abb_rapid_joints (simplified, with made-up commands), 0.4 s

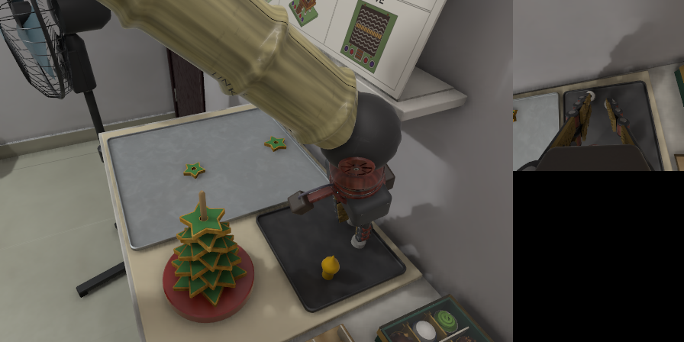R joints 15 44 20 64 30 36 -30, 849 -127 51, 39 20 -90, -7 -97 -25, 32. Torso joints 233. Camera 518 -402 497, 34 68 -65, 91 -41 4
MoveAbsJ [14.5,44.1,20.0,63.6,30.4,35.8,-30.2], v10, fine, tool0;
g_MoveTo 32.0;
Set_torso [233.2];

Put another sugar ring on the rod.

MoveAbsJ [15.3,45.2,18.0,63.0,25.0,42.5,-24.8], v80, fine, tool0;
g_MoveTo 32.1;
